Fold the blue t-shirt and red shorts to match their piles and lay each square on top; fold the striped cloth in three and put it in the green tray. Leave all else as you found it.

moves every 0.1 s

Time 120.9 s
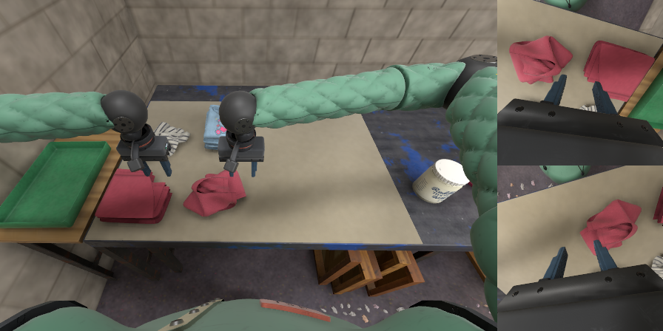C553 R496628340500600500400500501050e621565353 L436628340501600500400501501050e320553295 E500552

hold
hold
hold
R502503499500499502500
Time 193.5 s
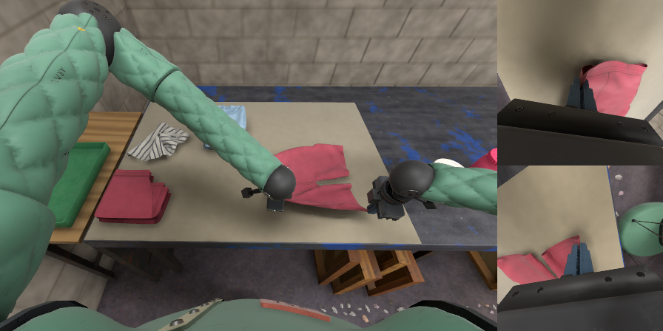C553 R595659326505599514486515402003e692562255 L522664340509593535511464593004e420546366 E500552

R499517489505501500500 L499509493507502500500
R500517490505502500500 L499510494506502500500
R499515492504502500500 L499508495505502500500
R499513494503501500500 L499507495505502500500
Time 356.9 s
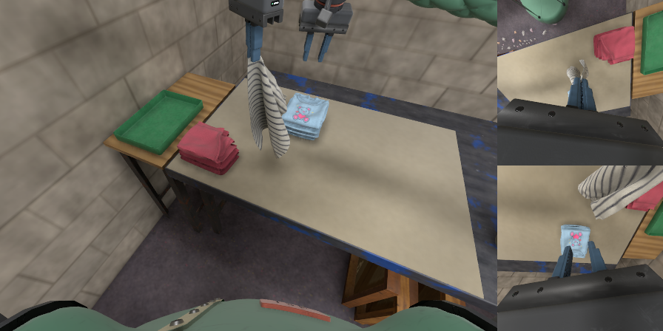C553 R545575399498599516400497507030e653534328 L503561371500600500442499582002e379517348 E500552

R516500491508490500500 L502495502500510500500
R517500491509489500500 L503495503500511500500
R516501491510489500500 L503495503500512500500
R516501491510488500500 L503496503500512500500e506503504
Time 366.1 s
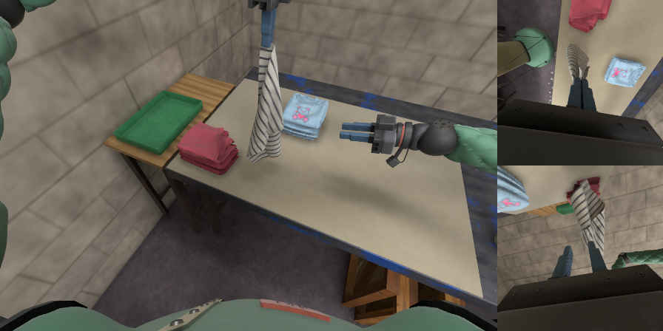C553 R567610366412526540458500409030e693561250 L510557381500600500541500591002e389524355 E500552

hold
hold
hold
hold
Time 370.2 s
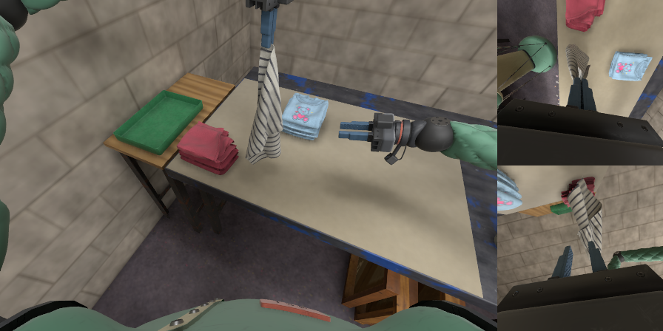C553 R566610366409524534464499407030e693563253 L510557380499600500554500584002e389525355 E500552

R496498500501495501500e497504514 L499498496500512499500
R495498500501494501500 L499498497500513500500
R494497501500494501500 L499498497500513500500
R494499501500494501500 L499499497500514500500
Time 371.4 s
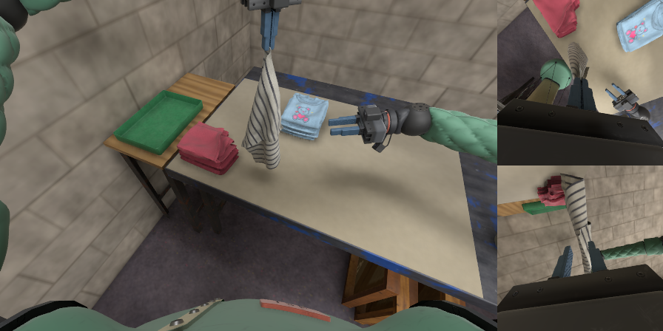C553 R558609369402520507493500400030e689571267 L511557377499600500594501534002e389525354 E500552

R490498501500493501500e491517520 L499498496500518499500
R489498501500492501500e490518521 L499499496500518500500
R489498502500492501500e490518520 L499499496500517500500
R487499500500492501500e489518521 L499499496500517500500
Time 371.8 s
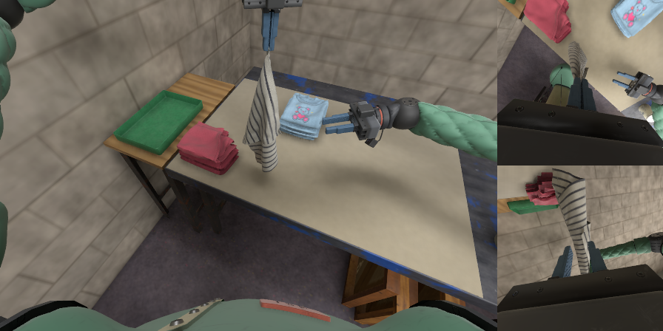C553 R554609370402518496504500400030e686577274 L511557376500600500600500509002e388525354 E500552

R487499499500493501500e489517520 L499498496500518500500
R485498498500493501500e488519520 L499498495500518500500
R485497498500493501500e488519519 L499498495500517500500
R484498497500492500500 L499499496500516500500
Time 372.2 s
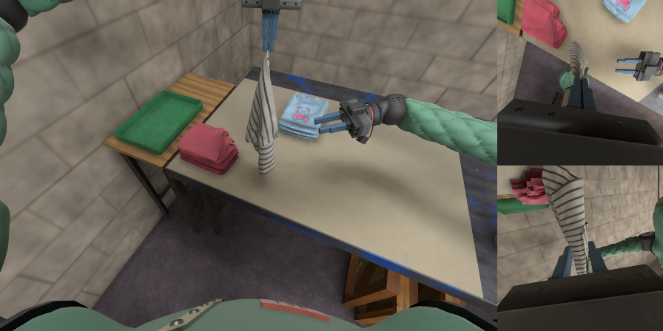C553 R549609369402517486514500401030e682583280 L511557374500600500599500484002e389526355 E500552

R484498497500493500500 L499498497500516500500
R483498497500493501500 L499498497500516500500
R484499496500493501500e486518519 L499498496500515499500e501496500
R484499496500494501500e486520517 L499499496500514499500e500486497
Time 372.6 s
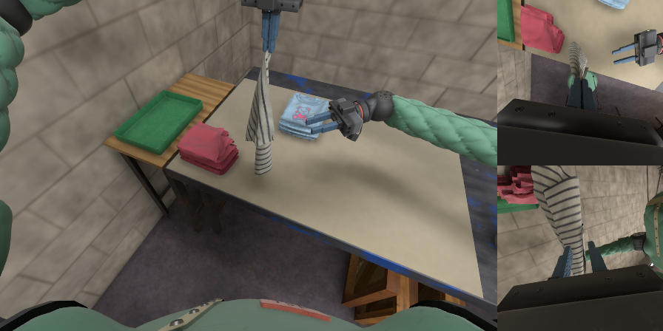C553 R543609368404516476524500403030e678587286 L511557374500600499593500463002e389527355 E500552

R484498496500494501500e485520516 L498498496501514500500e501489497
R485498496500495500500 L498498496500513500500e503500501
R485499496500495500500 L499498497500512500500
R486499497500495500500 L499499497500512500500
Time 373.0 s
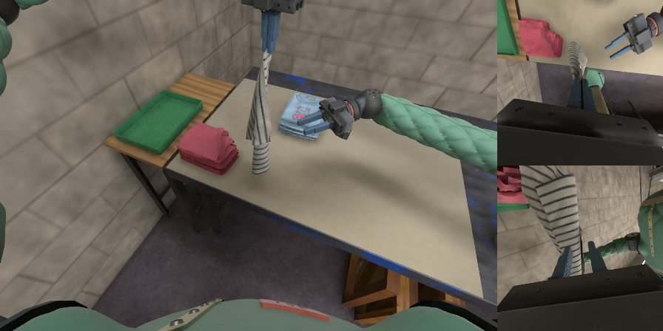C553 R537609367406515469532500405030e674592291 L511557373500600500584500446002e388523354 E500552

R487499497500495501500 L499499497500511500500
R488498497500496501500 L499499497500509500500
R489498496500496500500 L499498497500508500500
R490498496500497500500 L499498497500508500500
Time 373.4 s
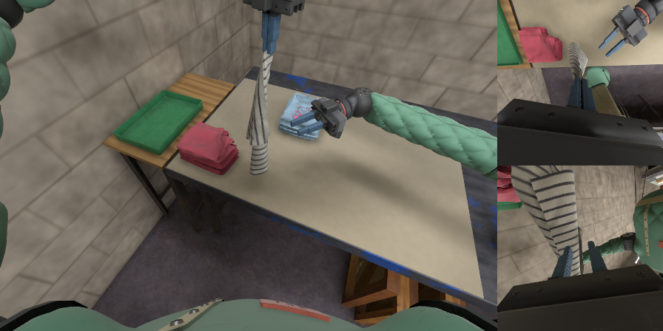C553 R533609366408514463538500407030e670595295 L511557372500600500576500435002e389524354 E500552

R492499497500497500500 L499498497500507500500
R494499498
hold
hold
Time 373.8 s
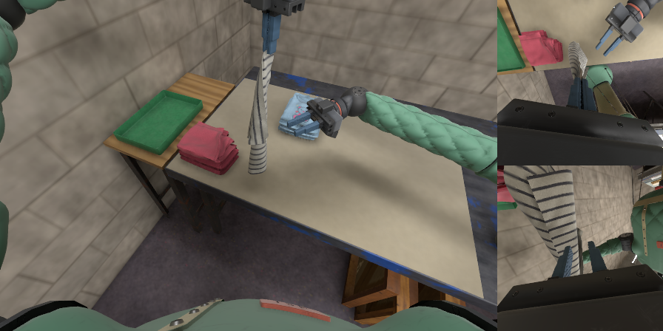C553 R530609366409514460540500408030e669596297 L511557372499600500572500430002e389525354 E500552

hold
hold
hold
hold
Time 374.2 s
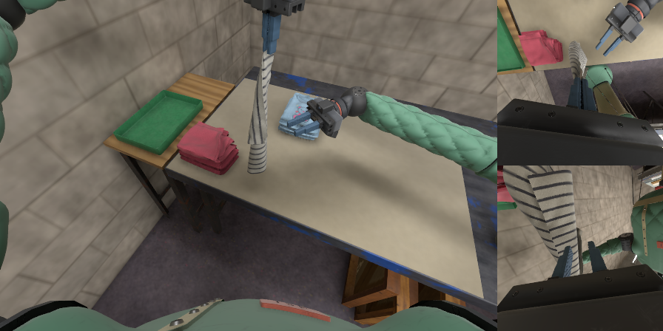C553 R530609366409514460540500408030e669596297 L511557372499600500572500430002e389525354 E500552

hold
hold
hold
hold
R498499496500503500500
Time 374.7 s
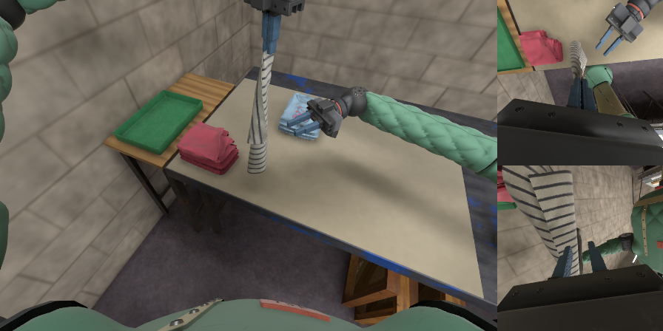C553 R530609366409514460540500408030e669596297 L511557372499600500572500430002e389525354 E500552

R497499494500507500497
R495499491500510501500
R494499490500511501500
R492499489500513501500
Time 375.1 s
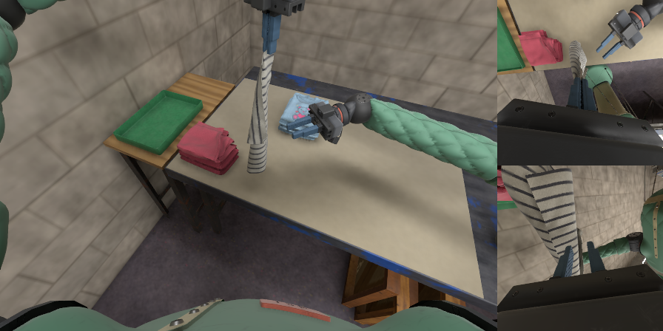C553 R529609363405513472529500404027e672596291 L511557372499600500572500430002e389525354 E500552

R491499489500515500500e507507480
R489499488500517500500 L498499499
R488500488500517501496
R488499489500516501500
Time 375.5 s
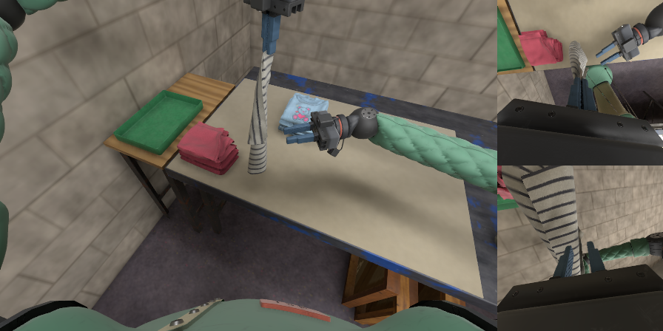C553 R525610359401512494507500400026e677596282 L511557372499600500572500430002e389525354 E500552

R488500491500515501495
R488499493500514501500
R487499494500513501500
R487499495500511501500
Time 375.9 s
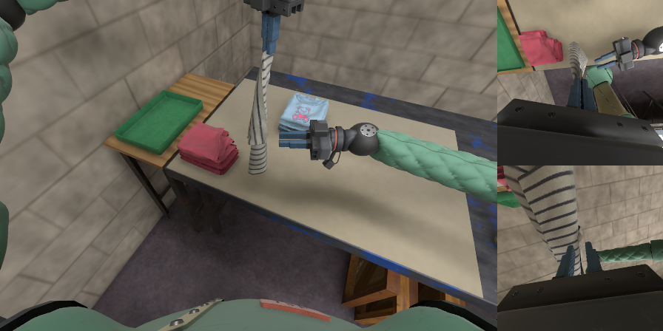C553 R520610357402511514486500401021e679596279 L511557372499600500572500430002e389525355 E500552

R489499496500509501500
hold
R497498498
hold
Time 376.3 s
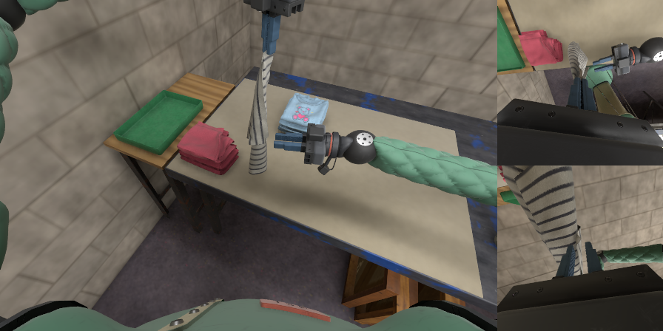C553 R518610356403510521479500402021e679595279 L511557372499600500572500430002e389525355 E500552

hold
R495500500
R491501502
R487501504
R485501505e491502519
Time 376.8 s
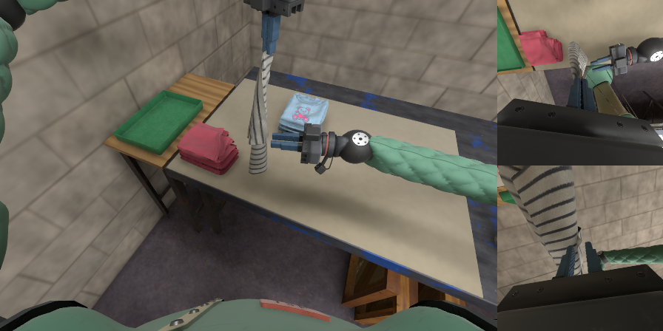C553 R515611357403510521479500402021e677596282 L511557372499600500572500430002e389525355 E500552

R484501504e490501520
R483501503e490503519
R485500501e491504516
R488499500e493503513
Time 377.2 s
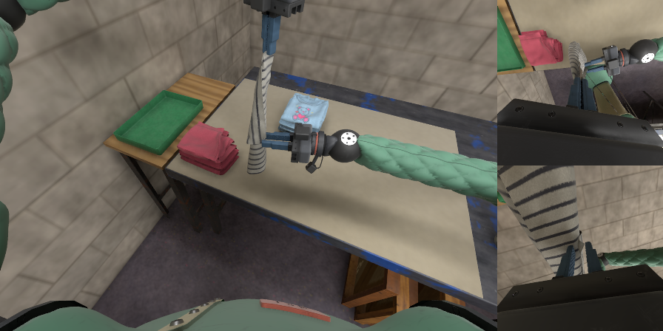C553 R509612359403510521479500402021e674596289 L511558372499600500572500430002e389525354 E500552

Re495503508
hold
R499499499
R498499499500500500479
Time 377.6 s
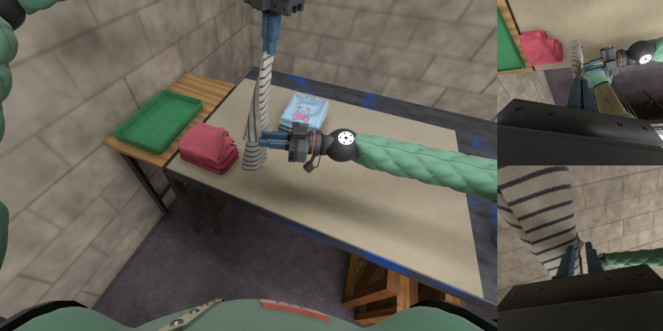C553 R508611359403510521479500402021e673595291 L511557372499600500572500430002e389525354 E500552

hold
hold
hold
hold
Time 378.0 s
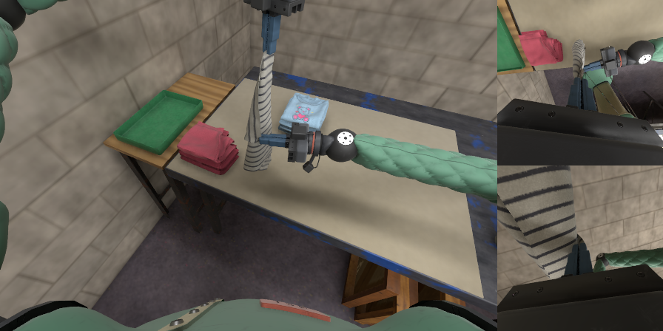C553 R508612359403510521479500402001e673595291 L511557372499600500572500430002e389525354 E500552

hold
hold
hold
hold
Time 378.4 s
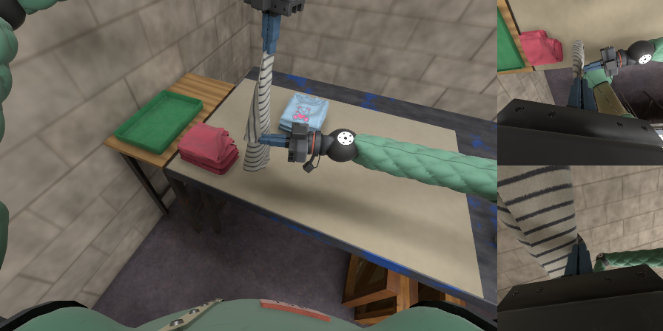C553 R508611359403510521479500402001e673595291 L511557372499600500572500430002e389525354 E500552

hold
hold
hold
hold
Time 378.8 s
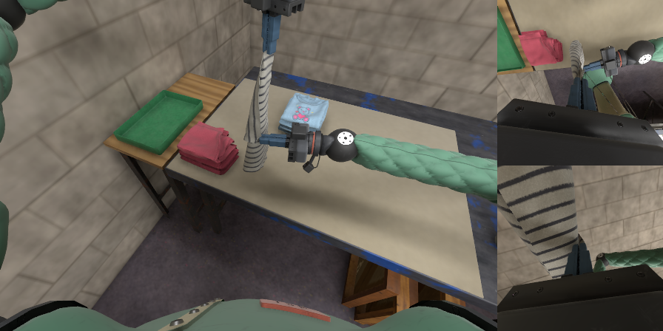C553 R508611359403510521479500402001e673595291 L511557372499600500572500430002e389525354 E500552

hold
hold
hold
hold
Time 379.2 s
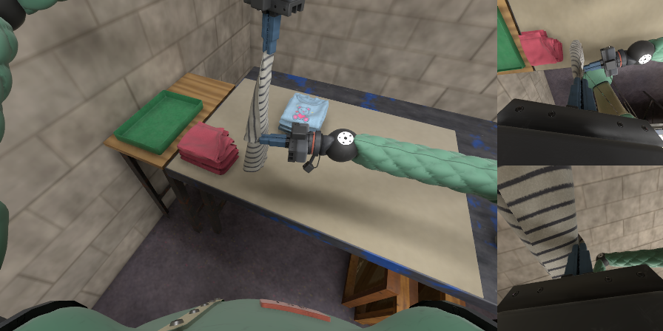C553 R508611359403510521479500402001e673595291 L511557372499600500572500430002e389525354 E500552

hold
hold
hold
hold
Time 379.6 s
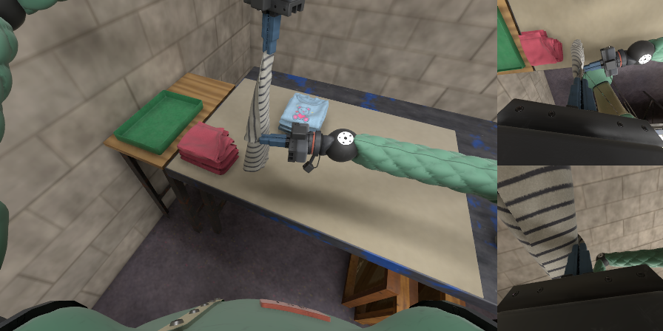C553 R508611359403510521479500402001e673595291 L511557372499600500572500430002e389525354 E500552

hold
hold
hold
hold
hold
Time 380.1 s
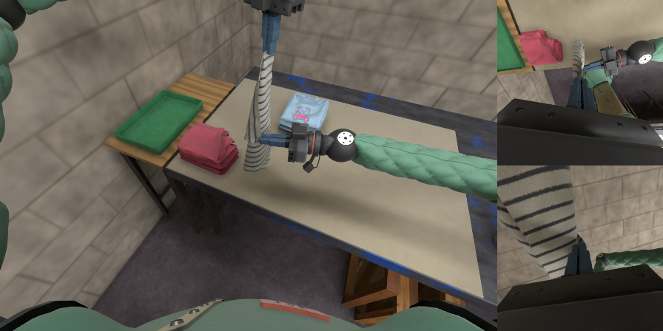C553 R508611359403510521479500402001e673595291 L511557372499600500572500430002e389525354 E500552

R500498496500500498500 L499498498500498499500
R501497493500500497500 L498498498500496499500
R501496492500500497500 L498499498500494500500
R500496491499500496500 L498499498500493500500
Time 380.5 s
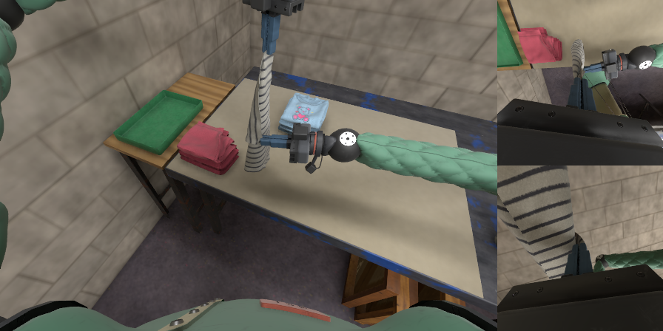C553 R509611357403513521479500402001e675590292 L511557372500600500576500435002e388525354 E500552

R501496490499500496500 L498498498500492500500
R502496490499500496500 L497498498500492500500
R502497490499500496500 L498499497500492500500e501498500
R502495490499500495500 L498498497501491500500
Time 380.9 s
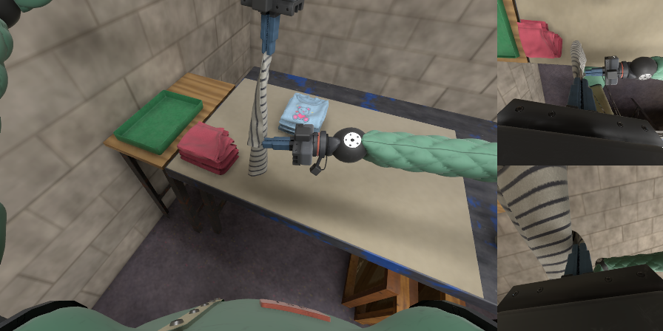C553 R510610353404519521478500402001e677579294 L511557371500600500583500445002e388524354 E500552

R502495490499500494500 L497498497501490500500
R503495490499500494500 L497498497500489500500
R504495490499500494500 L497499498500488500500
R505495491499499494500 L497499498500488500500
